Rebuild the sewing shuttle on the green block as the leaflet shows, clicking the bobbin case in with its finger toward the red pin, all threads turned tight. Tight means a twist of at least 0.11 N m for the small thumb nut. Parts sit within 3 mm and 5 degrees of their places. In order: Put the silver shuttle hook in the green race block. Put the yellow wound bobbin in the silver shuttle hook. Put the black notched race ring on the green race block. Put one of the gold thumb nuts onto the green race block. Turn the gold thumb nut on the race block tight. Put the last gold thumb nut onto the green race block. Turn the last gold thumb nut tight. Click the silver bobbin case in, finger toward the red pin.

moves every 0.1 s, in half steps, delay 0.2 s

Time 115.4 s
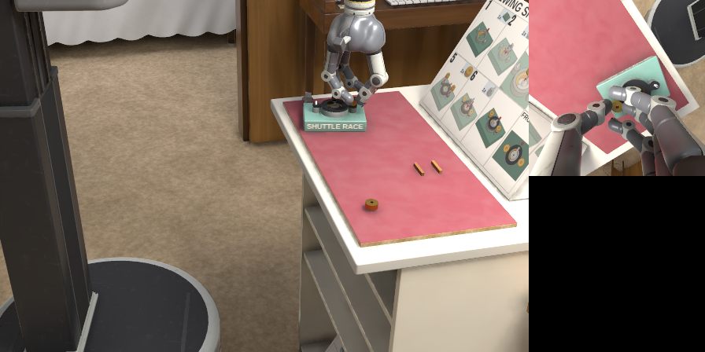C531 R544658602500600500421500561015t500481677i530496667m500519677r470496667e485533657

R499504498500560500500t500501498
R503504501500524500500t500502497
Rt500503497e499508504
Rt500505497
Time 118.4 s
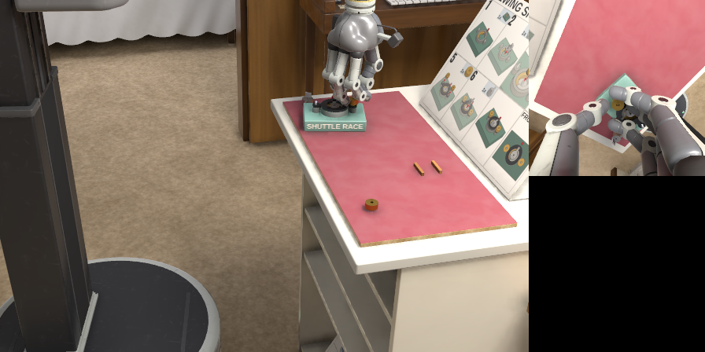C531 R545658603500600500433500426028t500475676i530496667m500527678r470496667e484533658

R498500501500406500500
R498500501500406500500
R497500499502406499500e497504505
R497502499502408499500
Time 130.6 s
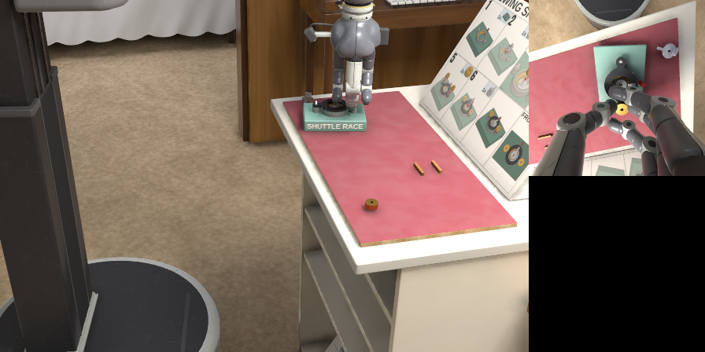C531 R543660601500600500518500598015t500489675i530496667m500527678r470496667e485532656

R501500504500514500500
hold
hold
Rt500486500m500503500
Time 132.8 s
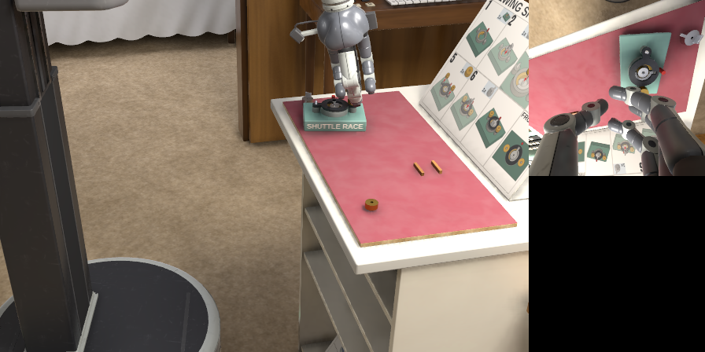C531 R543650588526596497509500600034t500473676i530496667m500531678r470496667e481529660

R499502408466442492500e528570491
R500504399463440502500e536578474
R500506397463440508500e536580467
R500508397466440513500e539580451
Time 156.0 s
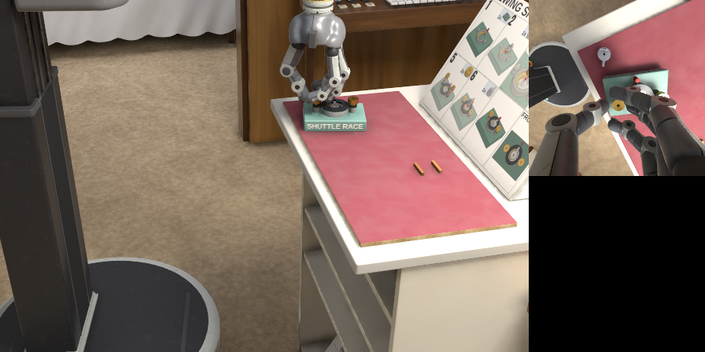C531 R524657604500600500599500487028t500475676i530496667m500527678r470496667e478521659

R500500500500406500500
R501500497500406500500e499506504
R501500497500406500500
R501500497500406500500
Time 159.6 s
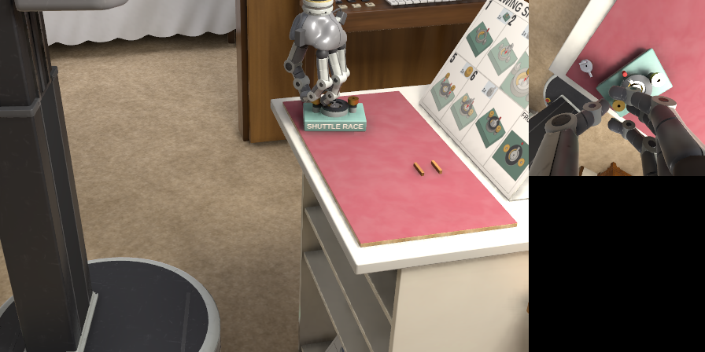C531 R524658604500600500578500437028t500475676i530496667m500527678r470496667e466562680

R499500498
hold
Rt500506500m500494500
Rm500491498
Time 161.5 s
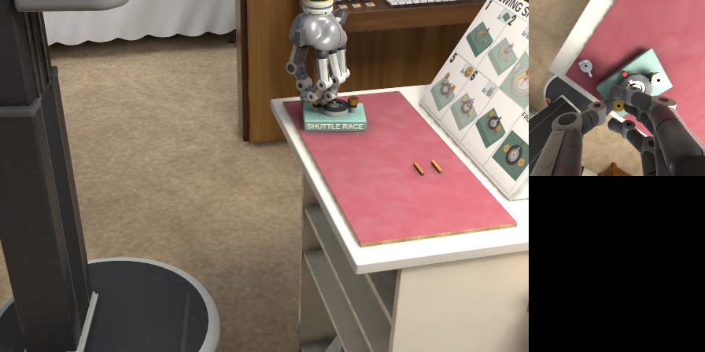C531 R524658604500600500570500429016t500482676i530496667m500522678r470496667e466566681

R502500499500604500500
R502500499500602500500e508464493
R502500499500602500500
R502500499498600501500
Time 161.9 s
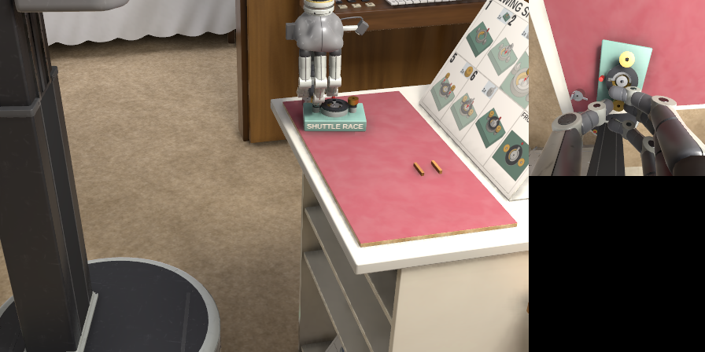C531 R525658604500600500498500400016t500482676i530496667m500522678r470496667e469556679

R499500498498598501500e509470489
R499500498500598500500
R499500498500598500500e510474486
R499500498500598500500
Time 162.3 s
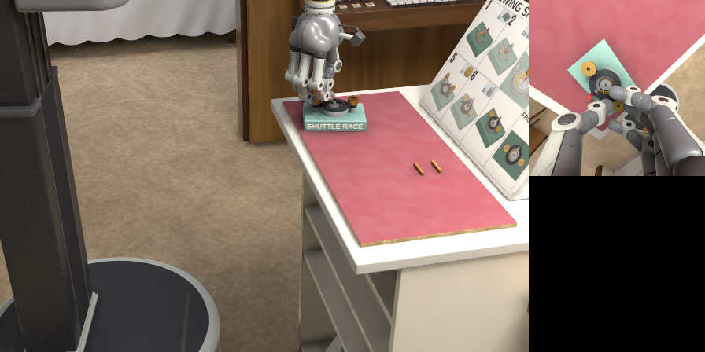C531 R525658604500600500428500430016t500481677i530496667m500521678r470496667e471548676

R499500498500598500500e508476487
R499500498500598500500t500501499
R499500498501598502500t500501498e515442470
R499500496501598502500t500502497e527408441
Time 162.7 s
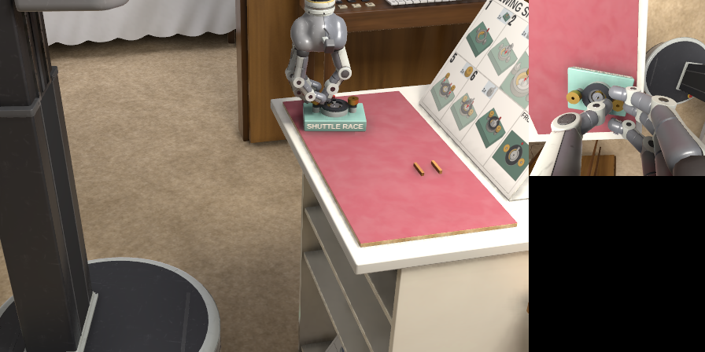C531 R525658604501600500400501500016t500481677i530496667m500521677r470496667e473542673

R501498496500596500500t500505497e525410435
R499498498498594501500t500507497
R499498498498594501500t500508498
R499498498500594500500
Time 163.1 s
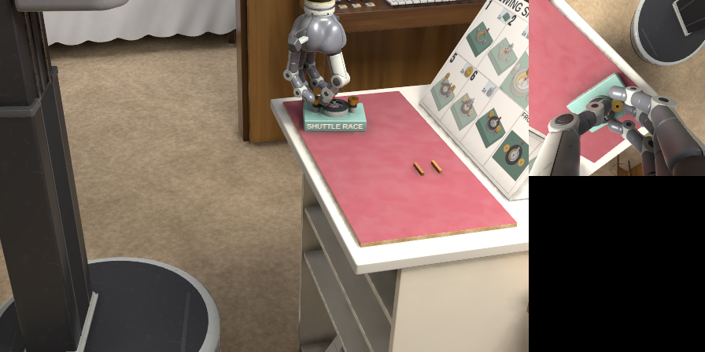C531 R525658603500600500427500569017t500480675i530496667m500520677r470496667e477526663

R497498499500594500500t500502501
R497500499501594502500t500502502
R497500499500594500500t500503502e501498496
R497500499500594500500t500504501
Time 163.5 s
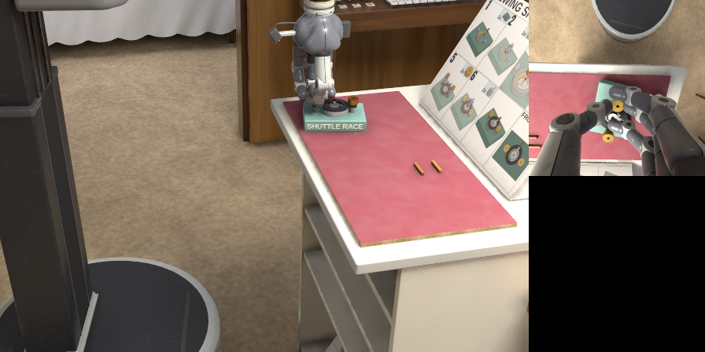C531 R525658603500600500492500600017t500481676i530496667m500521678r470496667e478523660

R497500499500594500500t500506499
R498500501502594499500t500506497e501498497
R498500501502594499500
R498500501500594500500
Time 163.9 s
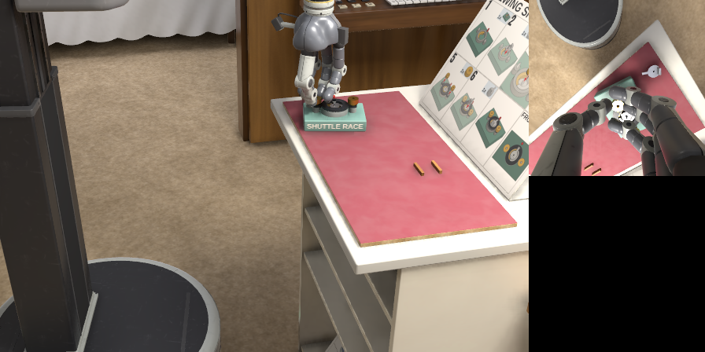C531 R524658603500600500561500580017t500481678i530496667m500521678r470496667e478522659

R498500501500594500500
R498498501500594500500e500500500
R499498503500594500500
R501500502500594500500
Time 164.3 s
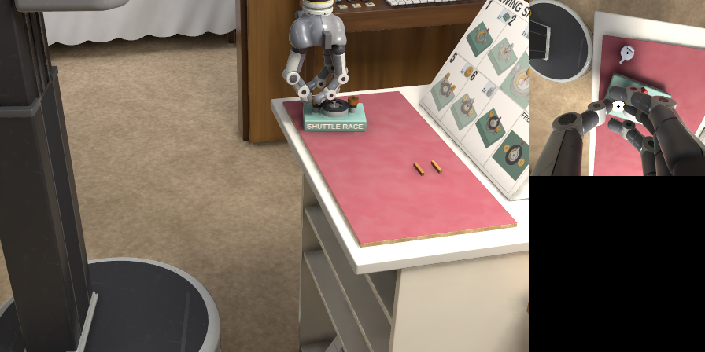C531 R524658604500600500598500519017t500481677i530496667m500521678r470496667e478521659

R500498500500576500500
R500498500500538500500
hold
hold
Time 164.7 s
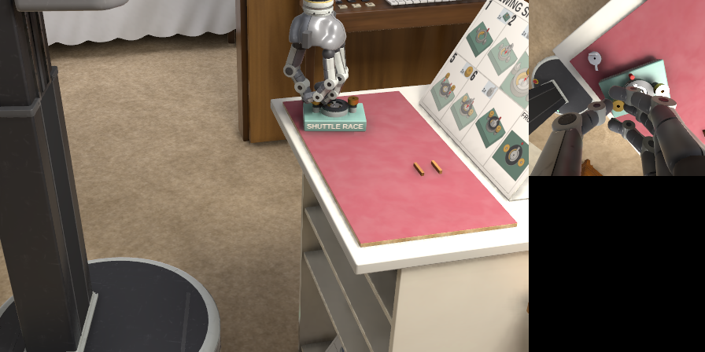C531 R524658604500600500588500453017t500481677i530496667m500522678r470496667e478520659

Rt500491500m500505500
Rt500493499m500506500
Rt500494498
Rt500495499
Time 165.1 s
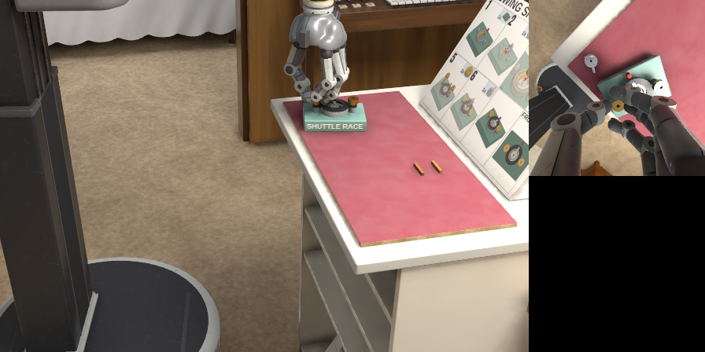C531 R524658604500600500586500449022t500478677i530496667m500523678r470496667e478520658

Rt500498500
Rt500500501m500499500
Rt500502500m500499500
Rt500502500
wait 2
R499498498502460499500e501504502
R499496498502420499500
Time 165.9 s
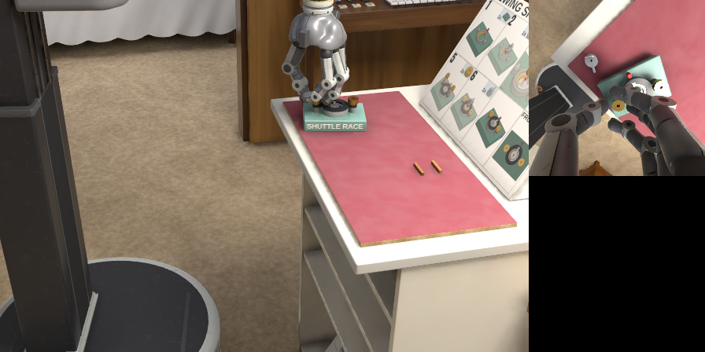C531 R524658604500600500586500449028t500475676i530496667m500526678r470496667e478520658

R499496498500408500500
R499498498498406501500
R499498498500406500500
R501500497500408500500e501506502
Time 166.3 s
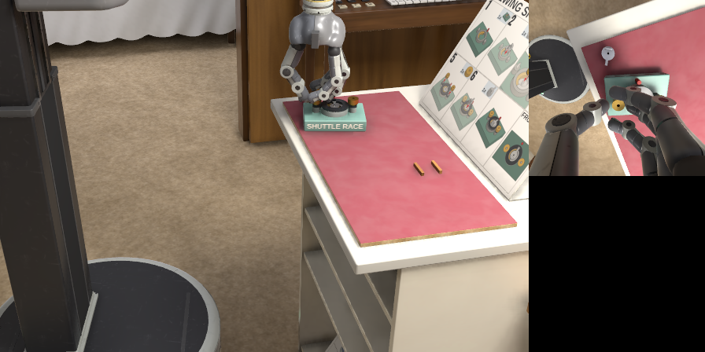C531 R524657604500600500600500496028t500475676i530496667m500526678r470496667e478520659

R501500497500408500500
R500500500500406500500
R502500499500406500500e499506504
R502500499500406500500
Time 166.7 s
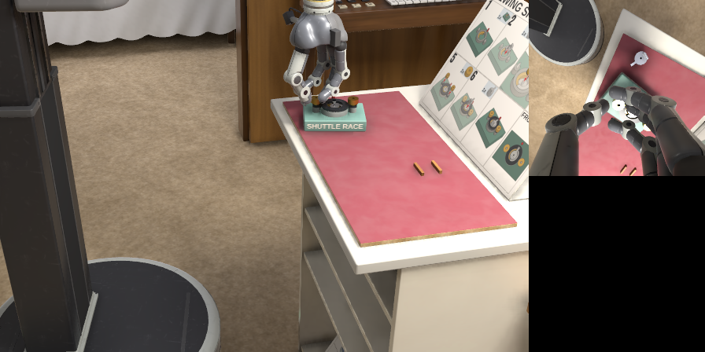C531 R524657603500600500577500563028t500475676i530496667m500526678r470496667e478521659

R502500499500408500500
R502500499500408500500
R502500499500406500500e500508506
R502500499500406500500
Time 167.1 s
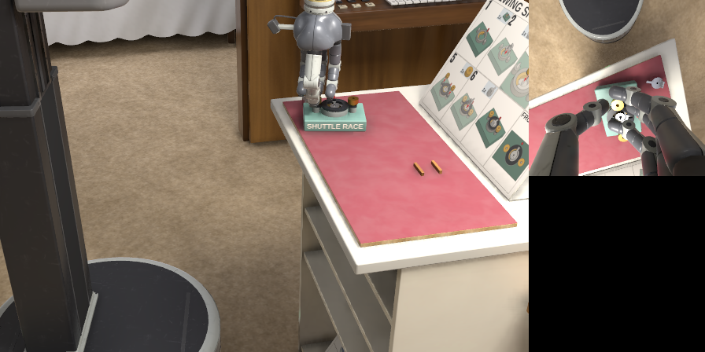C531 R525657603500600500516500599028t500475676i530496667m500526678r470496667e478521659

R500500500500408500500
R500500500499408498500
R500500500499408498500e495506510
R501500502500406500500
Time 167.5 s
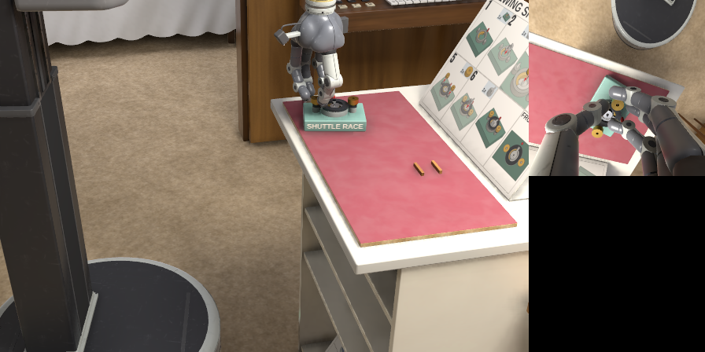C531 R525657603499600500446500584028t500475676i530496667m500526678r470496667e478522660

R501500504500406500500
R501500502500408500500
R500500500500408500500e497510509
R501500502500406500500
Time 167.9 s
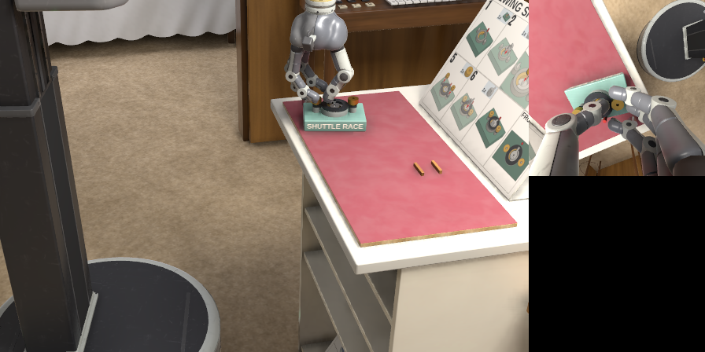C531 R525657604500600500404500527028t500475676i530496667m500526678r470496667e478523661

R499500503500406500500
R498498501499408498500
R497500499500408500500e490536528
R498500501500408500500e479580557
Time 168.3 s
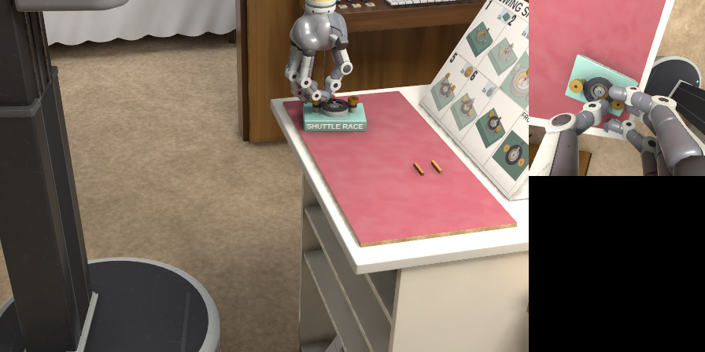C531 R525657604500600500410500456028t500475676i530496667m500526678r470496667e477525663

R499502504500406500500e478580554
R499500503500404500500
R499500498502402499500e492526515
R497500499502402499500
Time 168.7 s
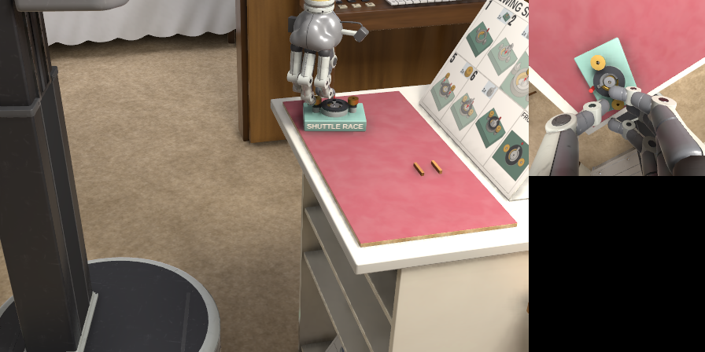C531 R525657604500600500462500408028t500475676i530496667m500526678r470496667e473537672

R498500501500408500500
R497502499500436500500e495522510
R499502498500462500500
R499502498500472500500
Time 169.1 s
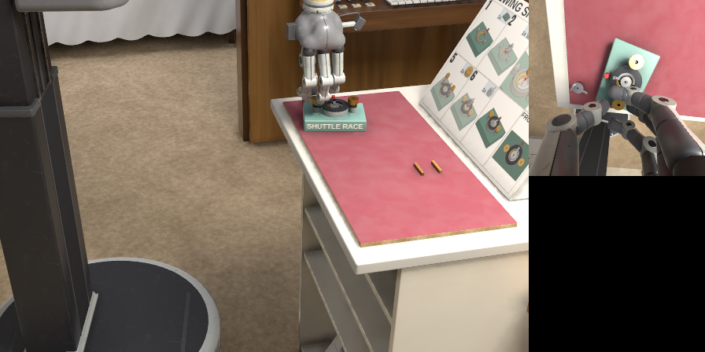C531 R524657604500600500535500406028t500475676i530496667m500526678r470496667e472542674

R500502500500474500500
R500502500500476500500
R500500500500476500500
R497500499500476500500e494532508
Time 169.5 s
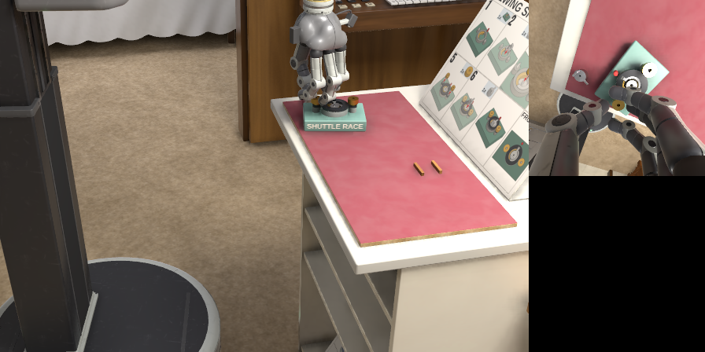C531 R524658604500600500558500418028t500475676i530496667m500526678r470496667e471546676

R497502499500476500500e483576520
R500502500500478500500
Re489558510
R501500497502498499500e492536507
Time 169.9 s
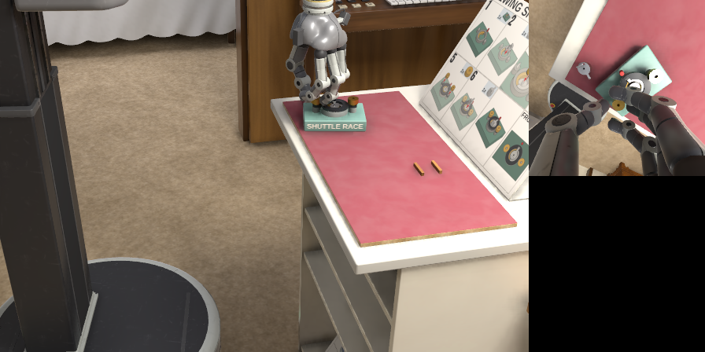C531 R524658604500600500572500431028t500475676i530496667m500526678r470496667e469554678

hold
hold
hold
Rt500506500m500495501
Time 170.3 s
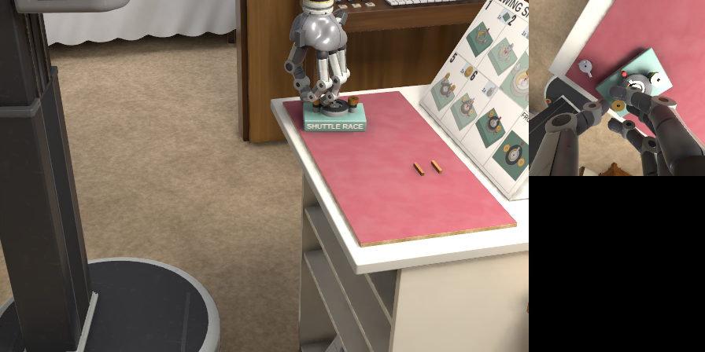C531 R524658604500600500576500435028t500475676i530496667m500526678r470496667e467562680

Rm500492498
Rm500491498
Rm500490497
Rt500503500m500490497
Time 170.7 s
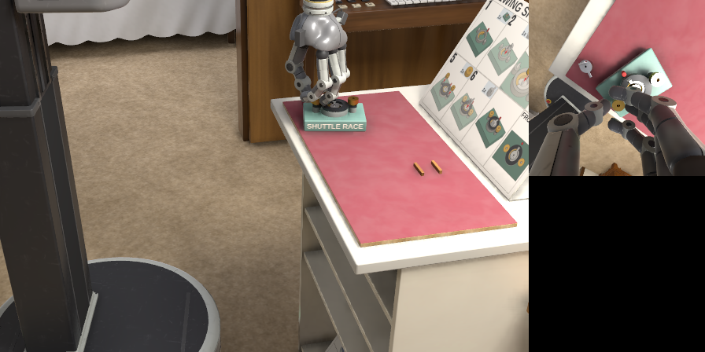C531 R524658604500600500576500435021t500479676i530496667m500523678r470496667e467561680

Rt500504500
Rt500506499
Rt500507498
hold
Rt500507497
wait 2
R500500500500544500500
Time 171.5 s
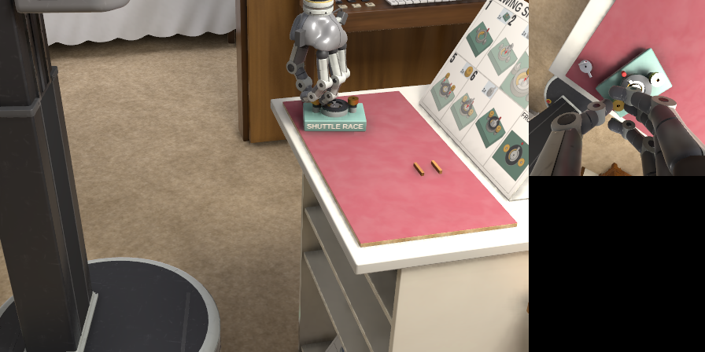C531 R524658604500600500576500435017t500481676i530496667m500522678r470496667e467561680

R501500502500588500500
R503500501500600500500e508460493
R502500499500600500500
R502500499500598500500e511468488
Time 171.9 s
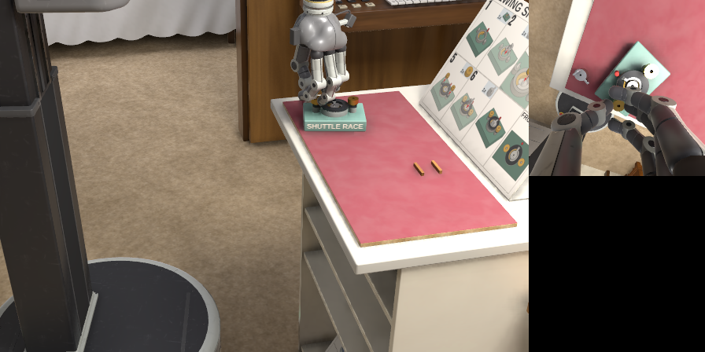C531 R524658604500600500550500413017t500482676i530496667m500523678r470496667e468557679

R502500499500598500500
R502500499500598500500e506470492
R499500498500598500500
R499500498501598502500e506474492
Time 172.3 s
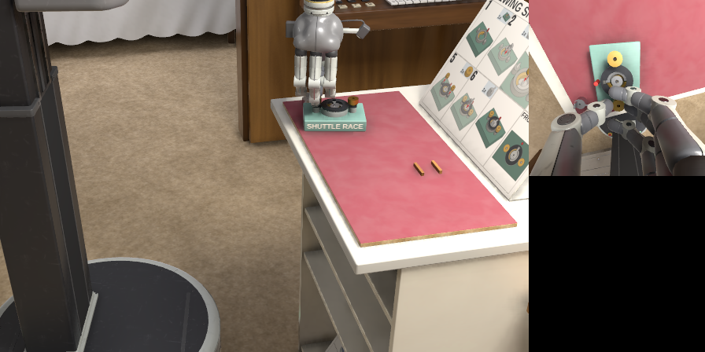C531 R525658604501600500475501403017t500481676i530496667m500522678r470496667e471549676

R499500498501598502500
R501500497498598501500
R499500498498598501500e518438465
R497500499500598500500e526404439
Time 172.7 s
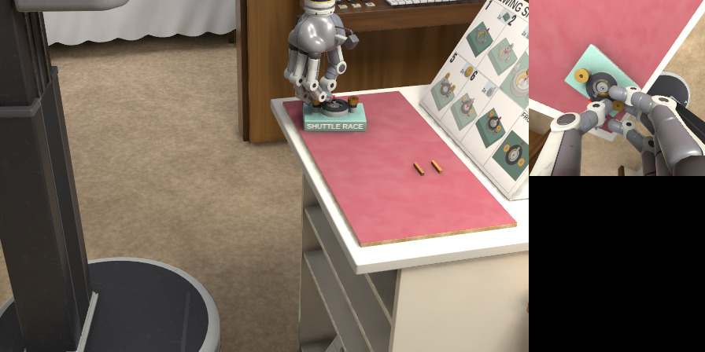C531 R525658604500600500415501447017t500481676i530496667m500522678r470496667e473542674

R499500496500598500500e525412435
R499498498501596502500t500501500
R498498501500594500500
R497500499500594500500
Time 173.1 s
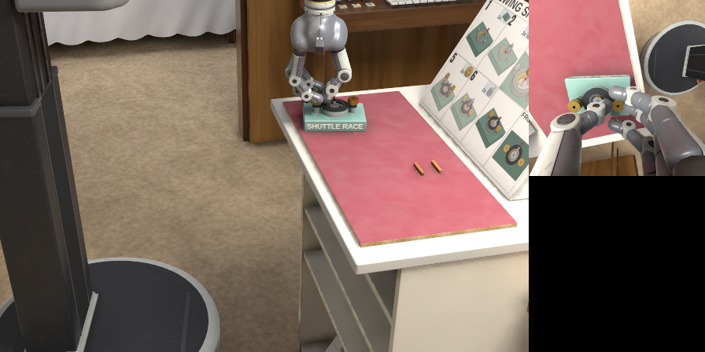C531 R525658603500600500402500521017t500481676i530496667m500522677r470496667e477526663

R499500498500594500500t500503498
R499500498501594502500t500506497e500498500
R499500498501594502500t500508496
R497500499500594500500
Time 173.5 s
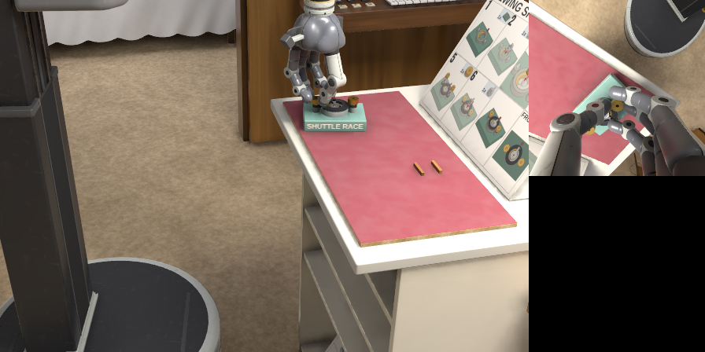C531 R525658603500600500441500581018t500479677i530496667m500521677r470496667e478523660

R497500499500594500500
R497498499500594500500e500498500
R498498501500594500500
R496500501500594500500
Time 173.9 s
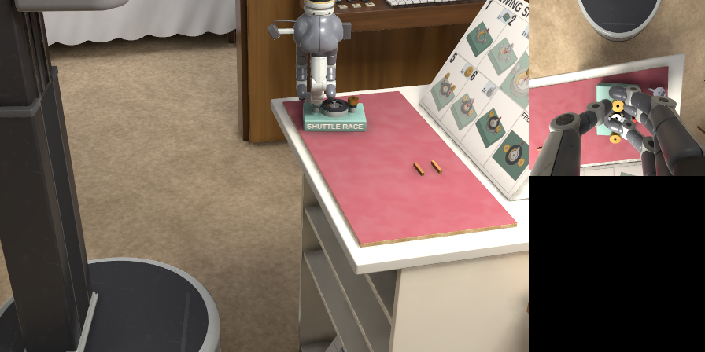C531 R525658603500600500510500599017t500481675i530496667m500521677r470496667e478522659

R498500501500594500500
R498500501500594500500e499498498
R499500503500594500500
R499500503502594499500e500500500
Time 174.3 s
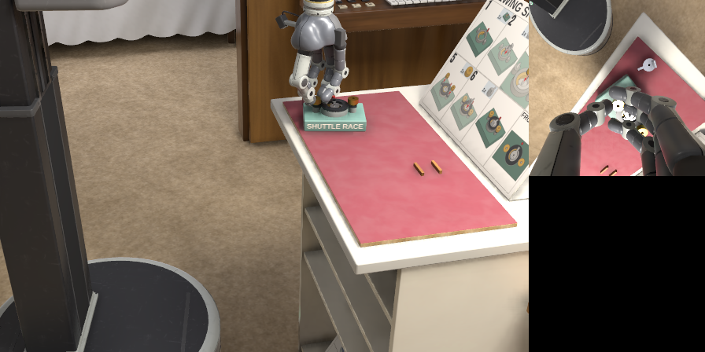C531 R524658603500600500574500567017t500481675i530496667m500522678r470496667e478521659

R499500503502594499500
R499500503500594500500
R499500503500594500500
R501500502500584500500e500500500
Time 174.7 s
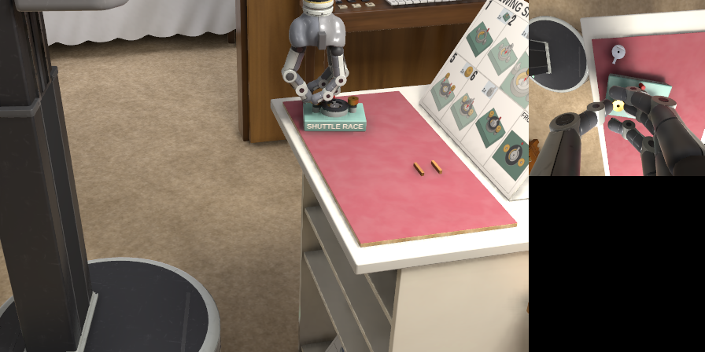C531 R524658604500600500600500500017t500482675i530496667m500522678r470496667e478521659

R500500500501550502500
hold
hold
Rt500497501m500496499
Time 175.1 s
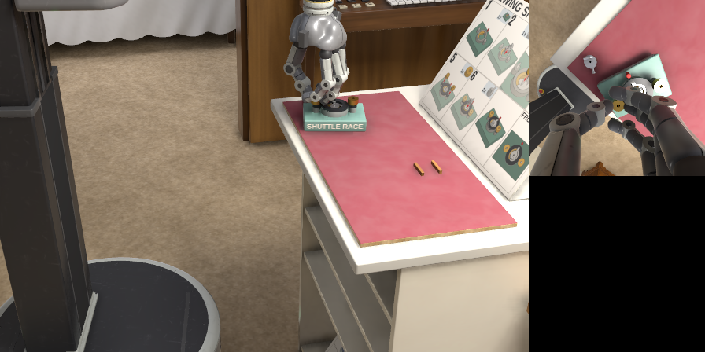C531 R524658604500600500584500445017t500482675i530496667m500522678r470496667e478520658

Rt500492500m500506500
Rt500491499m500505499
Rt500493499m500505499
Rt500499500m500502500
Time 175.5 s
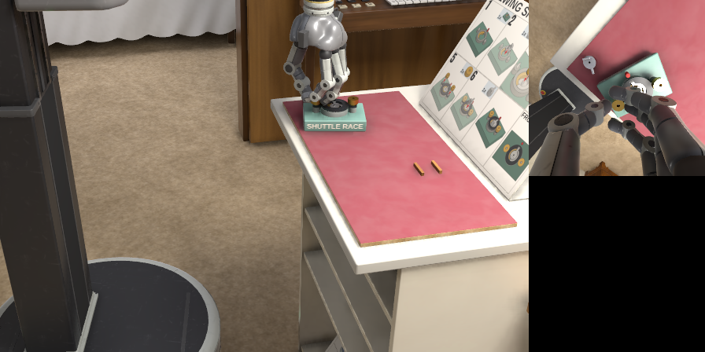C531 R524658604500600500583501445023t500478675i530496667m500524678r470496667e478520658

Rt500501501m500500501
R500498500
Rt500501501
hold
hold
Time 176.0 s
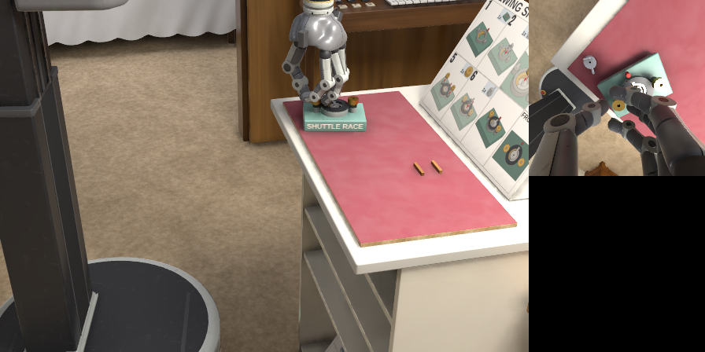C531 R524658604500600500583501445029t500475675i530496667m500527678r470496667e478520658

R502498499499460498500
R501496497499420498500
R499496498500408500500e499502503
R499498498500406500500
R501500497500406500500
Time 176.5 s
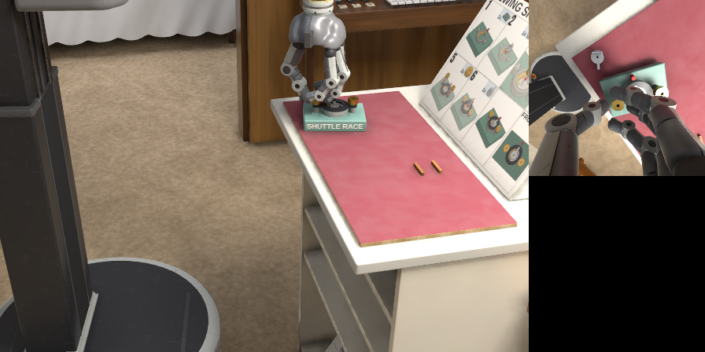C531 R524657604500600500596500472028t500475676i530496667m500527678r470496667e478520658

R501500497500406500500e501506502
R501500497500406500500
R500500500500408500500
R500500500500408500500e499504504
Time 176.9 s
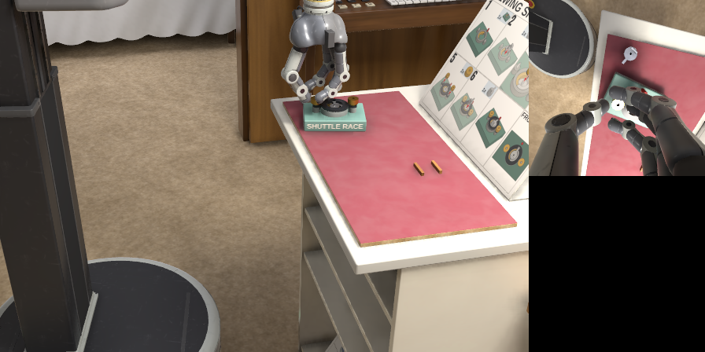C531 R524657603500600500590500544028t500475676i530496667m500527678r470496667e478521659

R501500497500406500500
R502500499500406500500
R502500499500408500500
R502500499500408500500e498508507
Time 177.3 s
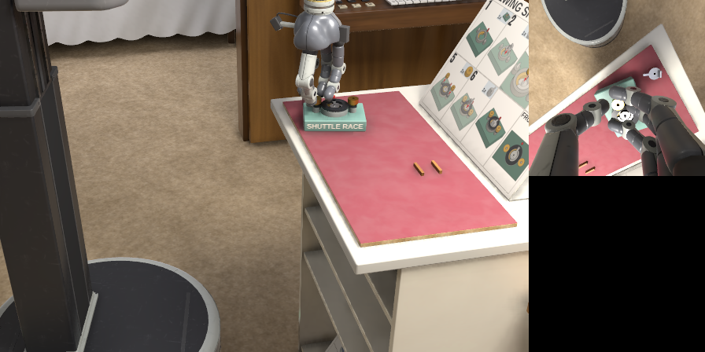C531 R525657603500600500538500592028t500475676i530496667m500527678r470496667e478521659

R500500500500406500500
R500502500500406500500
R502500499500408500500
R502500499500408500500e497506509
